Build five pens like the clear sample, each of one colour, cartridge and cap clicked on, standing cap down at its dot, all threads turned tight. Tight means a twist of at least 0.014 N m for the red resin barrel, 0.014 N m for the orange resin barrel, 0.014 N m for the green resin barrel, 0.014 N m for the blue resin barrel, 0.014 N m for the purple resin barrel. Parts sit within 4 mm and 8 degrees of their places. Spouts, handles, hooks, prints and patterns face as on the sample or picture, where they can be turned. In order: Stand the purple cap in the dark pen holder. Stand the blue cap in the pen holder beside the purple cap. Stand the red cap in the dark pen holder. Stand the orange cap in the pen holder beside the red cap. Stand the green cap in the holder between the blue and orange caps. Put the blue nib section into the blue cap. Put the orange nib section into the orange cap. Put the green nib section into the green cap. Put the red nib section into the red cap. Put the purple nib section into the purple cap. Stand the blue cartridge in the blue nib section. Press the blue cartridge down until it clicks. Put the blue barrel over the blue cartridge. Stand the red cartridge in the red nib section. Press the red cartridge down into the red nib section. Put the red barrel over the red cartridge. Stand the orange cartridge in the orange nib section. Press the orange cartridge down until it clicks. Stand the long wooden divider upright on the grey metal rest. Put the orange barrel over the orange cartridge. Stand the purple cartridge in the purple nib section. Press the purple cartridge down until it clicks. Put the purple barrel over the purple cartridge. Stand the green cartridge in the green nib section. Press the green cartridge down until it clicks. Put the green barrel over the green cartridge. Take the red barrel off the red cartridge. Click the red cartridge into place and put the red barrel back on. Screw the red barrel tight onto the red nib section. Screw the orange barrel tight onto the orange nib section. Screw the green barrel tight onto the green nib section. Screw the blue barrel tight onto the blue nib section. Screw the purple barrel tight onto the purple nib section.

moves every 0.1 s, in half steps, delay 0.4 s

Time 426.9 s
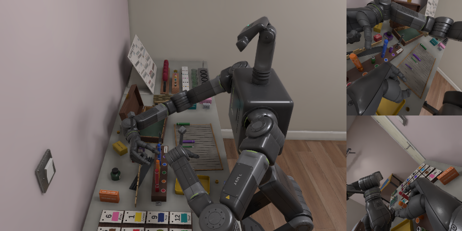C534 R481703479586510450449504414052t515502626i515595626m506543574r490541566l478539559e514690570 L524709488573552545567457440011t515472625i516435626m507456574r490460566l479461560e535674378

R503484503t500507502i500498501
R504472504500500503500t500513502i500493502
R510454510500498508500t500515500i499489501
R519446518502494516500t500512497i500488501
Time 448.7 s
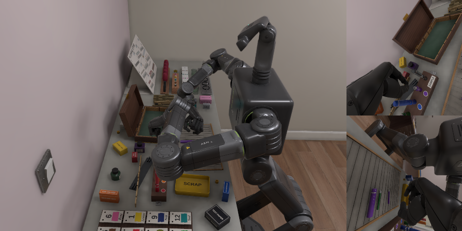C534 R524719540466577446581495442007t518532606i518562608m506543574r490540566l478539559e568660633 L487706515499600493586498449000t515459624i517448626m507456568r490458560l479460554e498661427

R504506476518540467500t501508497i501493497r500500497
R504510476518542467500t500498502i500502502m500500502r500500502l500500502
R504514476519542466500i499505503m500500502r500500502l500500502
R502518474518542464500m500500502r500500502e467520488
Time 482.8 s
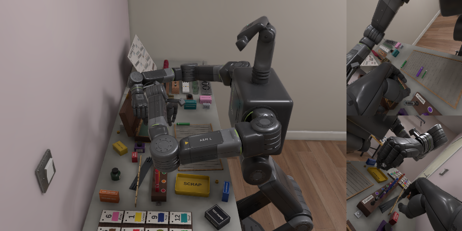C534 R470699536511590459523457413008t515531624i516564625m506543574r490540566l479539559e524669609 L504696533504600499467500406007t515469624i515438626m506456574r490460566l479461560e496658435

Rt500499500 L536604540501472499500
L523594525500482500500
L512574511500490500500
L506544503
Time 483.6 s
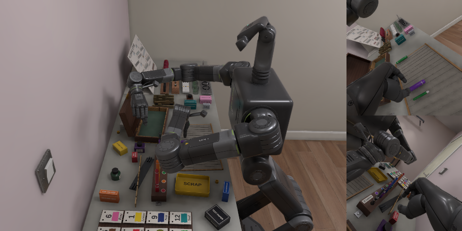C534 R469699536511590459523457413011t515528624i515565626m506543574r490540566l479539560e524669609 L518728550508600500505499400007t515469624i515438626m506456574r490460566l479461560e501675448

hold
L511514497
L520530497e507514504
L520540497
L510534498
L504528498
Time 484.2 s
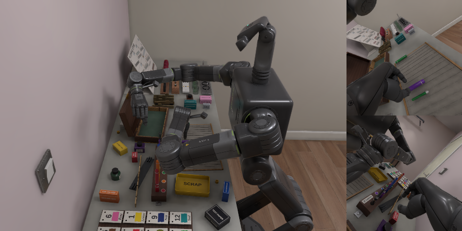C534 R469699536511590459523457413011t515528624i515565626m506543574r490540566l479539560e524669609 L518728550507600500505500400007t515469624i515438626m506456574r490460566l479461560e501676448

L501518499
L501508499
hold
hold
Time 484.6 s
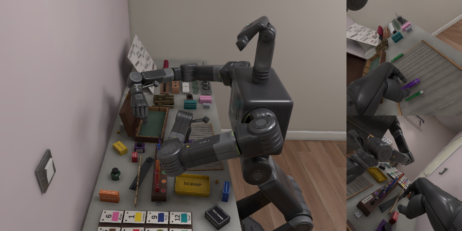C534 R470699536511590459523457413011t515528624i515565626m506543574r490540566l479539560e524669609 L521735550507600500505500400007t515469624i515438626m506456574r490460566l479461560e503679449

hold
hold
hold
hold
hold
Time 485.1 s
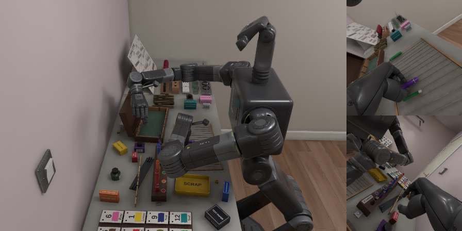C534 R469699536511590459523457413011t515528624i515565626m506543574r490540566l479539560e524669609 L521737550507600500505500400007t515469624i515438626m506456574r490460566l479461560e504680449

Lt500495500i501505500
hold
Lt500495500i501506500
Lt500497499i500504499r500500499
L503498497t501490496i501510496m500500498r500500497l500500498
Lt502484494i503516493m500500497l500500497
Lt502482493i503517493m500500497r500500497
Lt502483494m500500497r500500497l501500497
Lm500500497r500500497
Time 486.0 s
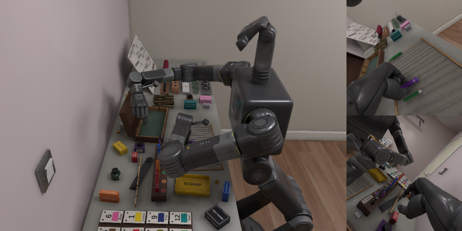C534 R470699536511590459523457413011t515528624i515565626m506543574r490540566l479539560e524669609 L521737550507600500505500400003t515467625i516441626m506456574r490460566l479461560e504680449

Lm500500497r500500497l501499498
Lm500500497r500500497l500500498
L501494499
L500478494503498497500m500500497r500499497l500500498
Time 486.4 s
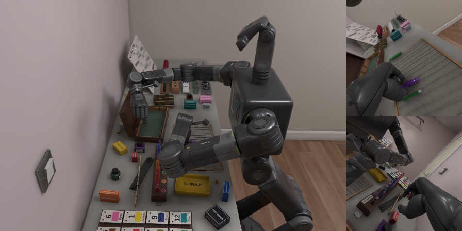C534 R469699536511590459523457413011t515528624i515565626m506543574r490540566l479539560e524669609 L521737550507600500505500400002t515466624i516442625m506456570r490460562l479461556e504680449

R503496497 L497458489504496493500
R511482491502496504500 L489434471508488483500
R525462485503492508500 L482418452514478471500m500500497r499499498l500499498
R552440472505482518500 L475414431520470461500
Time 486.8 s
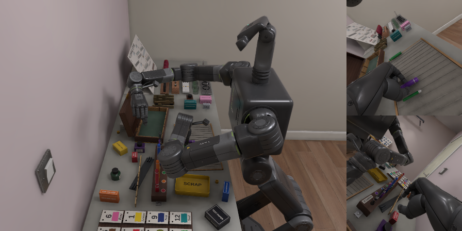C534 R469699536511590459523457413011t515528624i515565626m506543574r490540566l479539560e524669609 L521736550508600501505500400002t515466624i516442625m506456567r490460559l479460554e503680448

R576428459506474528500e513466524 L472416423523468456500e512496381
R594424449506468537500e510462524 L471422417524466451500m500499499r500498499l500499499e524498376
R602428446508466538500 L471428417524464451500
R606434444508462541500 L471434417526462450500
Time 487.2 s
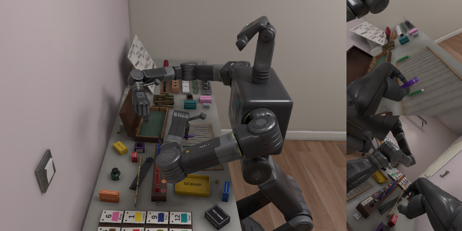C534 R474693534508592460530460413011t515528624i515565626m506543574r490540566l479539560e525666610 L518722542524597511519507402002t515466624i516442625m507456563r490459556l478459551e502678434

R606440441508462541500 L470438419526464450500
R602454437509462539500 L471444417526464450500
R591470437509466537500e465470472 L473446419524464451500
R564492448505474527500e470480474 L477450420524466451500
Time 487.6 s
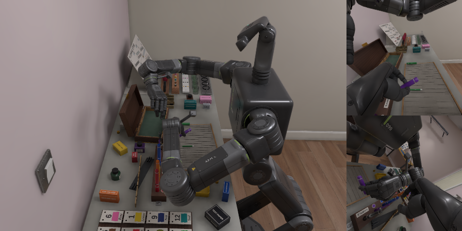C534 R492679524492594466558476422011t515528624i515565626m506543574r490540566l479539560e526660614 L513706527547581536545513412002t515466624i516442625m507455562r490457556l478458551e509678410

R535510464502484516500 L477454426523468456500
R512514481500492506500 L483464442518474464500
L486474459514480474500
L495486479508490486500
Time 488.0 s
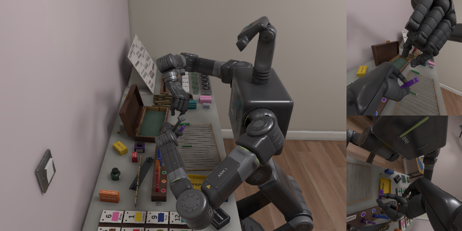C534 R509673512476591467577498437011t515528624i515565626m506543574r490540566l479539560e521654609 L508694512558554561569508428002t515466624i516442625m507455562r490457556l478458551e523679391

hold
R501498501
hold
hold
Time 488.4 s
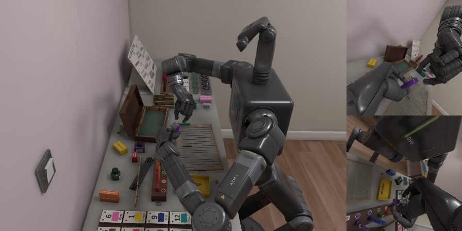C534 R510675510475591467580500440011t515528624i515565626m506543574r490540566l479539560e519655608 L505689503556536574580500439002t515466624i516442625m507455562r490457556l478458551e532679382

hold
hold
R501500501 L500498503
hold
L501500501
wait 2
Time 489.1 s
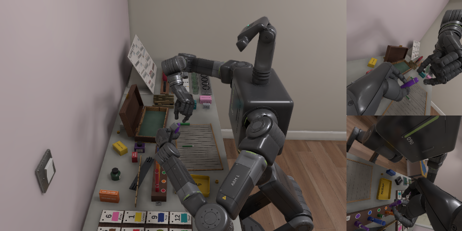C534 R510675510475591466580500440011t515528624i515565626m506543574r490540566l479539560e519655608 L505689503557536574579500439002t515466624i516442625m507455562r490457556l478458551e532679383

hold
R498510496500502503500
R494522489502502504500 L501498501
R494526489
R494518492
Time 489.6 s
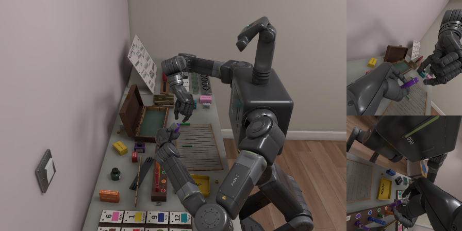C534 R510675510475591466580500440011t515528624i515565626m506543574r490540566l479539560e519655608 L505689503557536574579500439002t515466624i516442625m507455562r490457556l478458551e532679383

R497510497
hold
hold
R503498500
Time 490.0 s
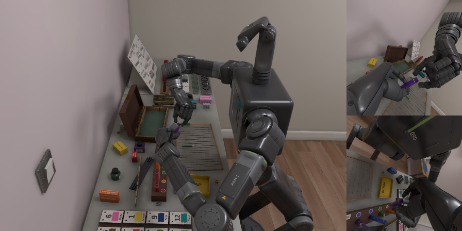C534 R509679508473591467579502439011t515528624i515565626m506543574r490540566l479539560e519657607 L505689503557536574579500439002t515466624i516442625m507455562r490457556l478458551e532679383

hold
Rt500505500i500494500
hold
Rt500505500i501494500
Rt500504500i501494500
Rt500501500i500498500
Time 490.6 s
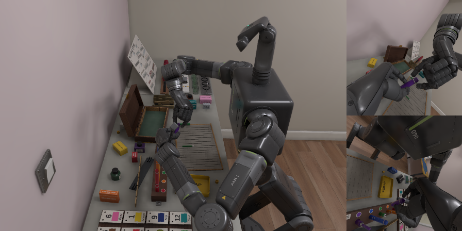C534 R509680508473591467579502439010t515529624i515564626m506543574r490540566l479539560e518657607 L505689503557536574579500439002t515466624i516442625m507455562r490457556l478458551e532679383

Rt501504499i501494498m500500499r500500499l500500499
Rt501509497i501491496m500500497r500500497l501500497
hold
Rt500510497i501491497m500500497r500500497
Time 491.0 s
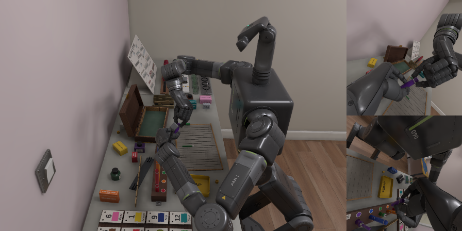C534 R509680508473591467579502439004t515533625i516559626m506543574r490540566l479539560e518657607 L505689503557536574579500439002t515466624i516442625m507455562r490457556l478458551e532679383

Rm500500497r500500497l501500498
Rm500500497l501500498
Rt501509498m500500497r500500497l500500498
Rm500500497r500500497l500500498
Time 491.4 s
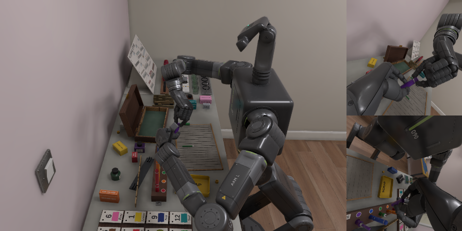C534 R509680508473591467579502439002t515534624i516558625m506544571r490540563l479539557e518657607 L505689503557536574579500439002t515466624i516442625m507455562r490457556l478458551e532679383

Lt501487496i502512496
Rm500500497r500501497l500501498 Lt500496499i500504499
Lt500501500i500499500
Rt501509497m500500497l500501498 Lt500501500i500499500
Lt500502500i500499500
Rm500501498r499501499l500501499 Lt501502500i500498500
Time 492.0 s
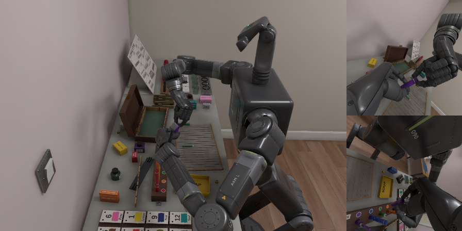C534 R509680508473591467579502439002t515534624i516558625m506544567r490540559l479539554e518657607 L505689503557536574579500439002t515466624i516441625m507455562r490457556l478458551e532679383

Lt501504500i500497500
Lt500502500
Rr500501499 Li500498500m500500501r500501501l500500501
Lt500501500i500498500m500501505r500502504l500501503
